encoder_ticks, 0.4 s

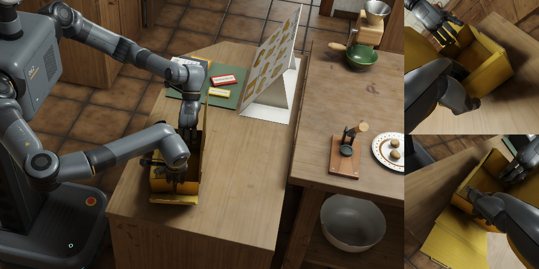R joints 63 56 -59 88 96 -80 -59, 602 -203 873, 8 -32 -94, -17 93 -33, 0, tips 67 95 80, 27 81 105, 6 85 111, -16 79 106. L joints 38 32 -30 95 70 -78 -40, 584 67 840, 5 -1 -100, -14 99 -2, 31, tips 17 -30 124, 26 -78 125, 6 -77 125, -15 -73 121. Torso joints 595. Base. Camera 861 -1195 2179, -12 69 -72, 98 21 4
2767,2683,1381,3050,3136,1132,1373,0,67,95,80,27,81,105,6,85,111,-16,79,106,2475,2408,1710,3134,2849,1155,1598,31,17,-30,124,26,-78,125,6,-77,125,-15,-73,121,595,0,0,2048

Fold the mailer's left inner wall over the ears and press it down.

2769,2671,1369,3036,3127,1127,1375,0,67,96,79,27,82,105,6,85,111,-16,82,108,2470,2402,1702,3116,2844,1167,1584,25,17,-36,124,26,-78,125,6,-77,125,-15,-72,121,595,0,0,2048
